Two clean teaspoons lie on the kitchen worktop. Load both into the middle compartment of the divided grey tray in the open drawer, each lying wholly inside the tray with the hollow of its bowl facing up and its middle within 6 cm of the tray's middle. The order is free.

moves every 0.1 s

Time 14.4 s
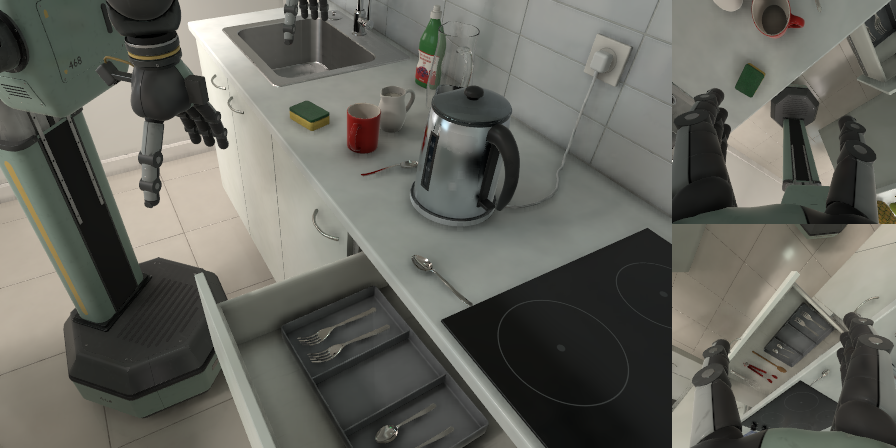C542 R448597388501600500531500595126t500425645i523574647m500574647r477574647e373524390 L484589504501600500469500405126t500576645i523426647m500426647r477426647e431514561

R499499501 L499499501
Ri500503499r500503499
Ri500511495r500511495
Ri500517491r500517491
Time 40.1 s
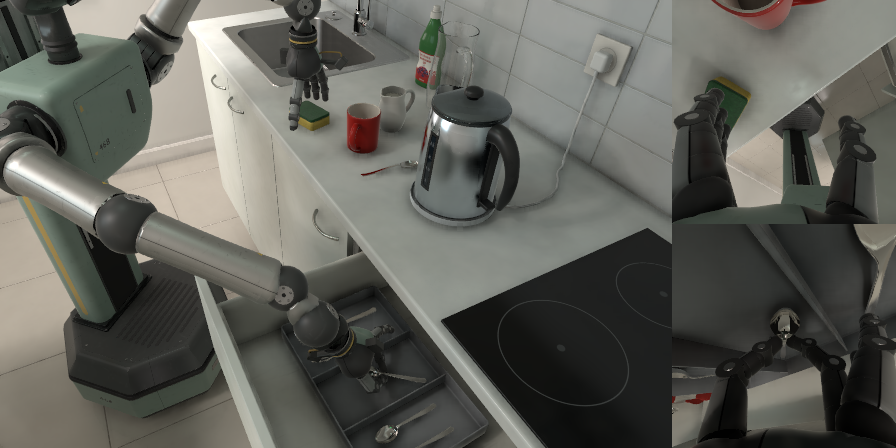C542 R525715380554583512504483598003t500489644i523588641m500510647r477587640e414635400 L484636504500600500469500405126t500576645i523426647m500426647r477426647e431562560

Rt500493501m500505500
Rt500492501i500499500m500504500
Rm500502500
R498499500t500493501
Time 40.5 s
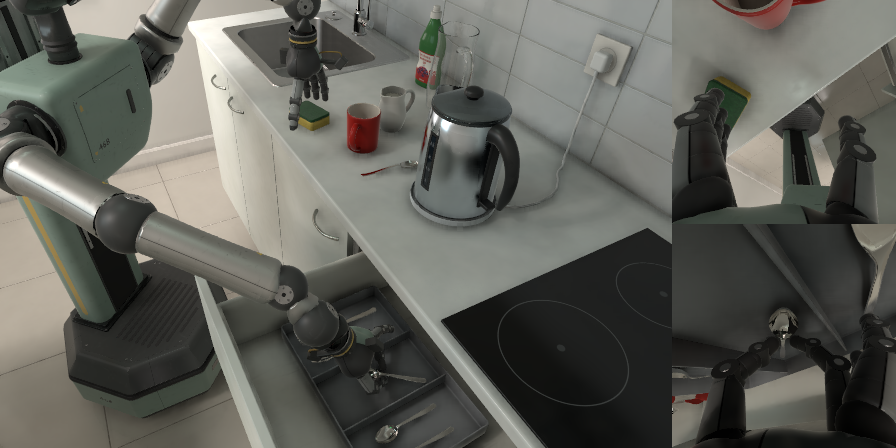C542 R525715380554584512503483598011t500485644i523587640m500514646r477587640e414635400 L484636504500600500469500405126t500576645i523426647m500426647r477426647e431562560

R498493500
R497483500t500494501i500505497m500501500r500504498 L499499501
R496469500500499499500t500499501i500509494r500508495 L498498504
R492459499499498499500t500499500i500512492m500504500r500512492 L498498507
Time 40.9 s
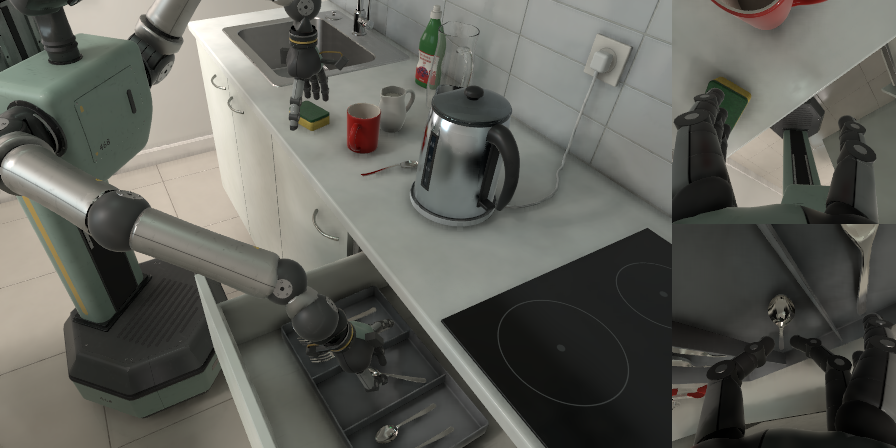C542 R524708380554583513503483598017t500480645i523591638m500515646r477591638e412629397 L484636504500600500469500405126t500576645i523426647m500426647r477426647e431561561

R484455495496495499500t500501500i500509493r500510493 L499497512
R476454493494492499500t500499500i500507495m500503500r500507494 L499496517
R472456493493489498500t500498500m500504500 L499495521
R473457496491487498500i500503498m500502500r500502498 L499494524
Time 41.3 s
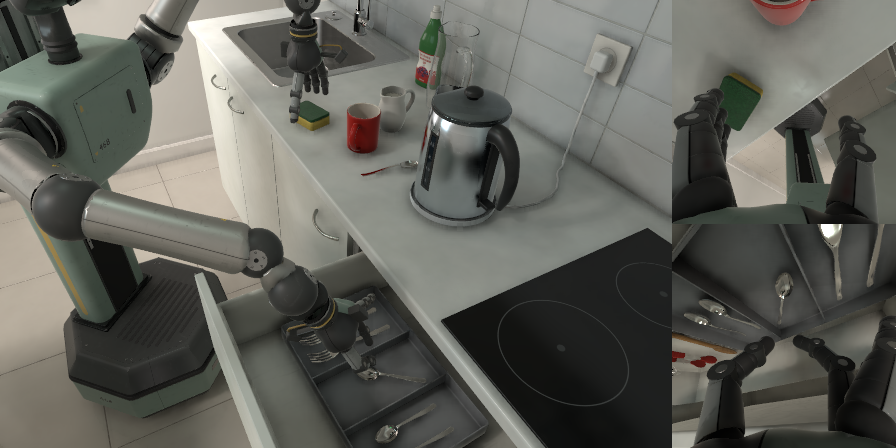C542 R515689377555583512492491599021t500479645i523601630m500519646r477599632e401613385 L484634511500600500469500405126t500576645i523426647m500426647r477426647e429561566

R478460502490486498500t500496500m500504500r500502498 L499493525
R482460507490486498500t500498500m500502500e482479492 L499494528
R486463511490486498500t500496500m500504500 L499494529
R489464512490486498500t500498500i500501499m500502500 L499494528
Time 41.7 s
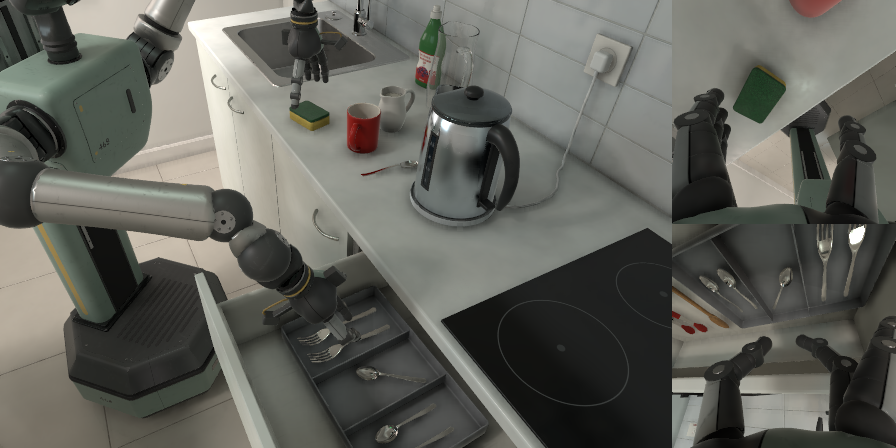C542 R507672379555583510471507595028t500476645i523601630m500522646r477598633e391602381 L484632522501600500469500405126t500576645i523426647m500426647r477426647e426560574

R490465513490486498500t500496500m500504500r500503498e491484501 L499494526
R489465514490486498500t500498500m500502500e492485501 L500494524
R490467514490487498500t500496500m500503500r500504496 L499494521
R491467513490487498500t500498500i500502498r500503497 L499495518
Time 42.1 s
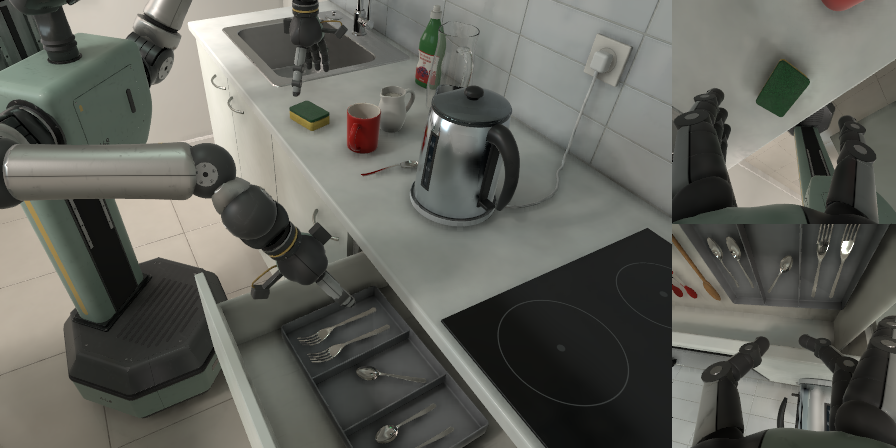C542 R503657385556582509452523585034t500473645i523601631m500525646r477600631e386594381 L484629533500600500469500405126t500576645i523426647m500426647r477426647e423559580

R492473511492490499500t500497500m500503500 L499497513
R494479508494493499500 L500498509
R496489504497496500500
hold
